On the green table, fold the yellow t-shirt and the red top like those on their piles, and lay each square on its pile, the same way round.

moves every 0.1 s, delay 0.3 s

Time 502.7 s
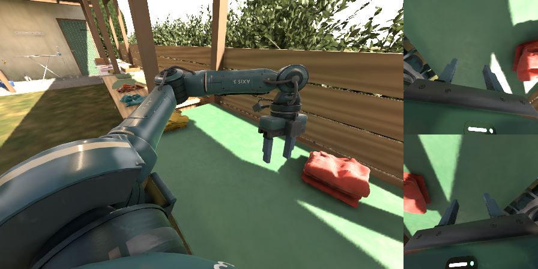C534 R603571265477597509463501407059e618530185 L555571322506597476597500526059e479527349 E549534

done
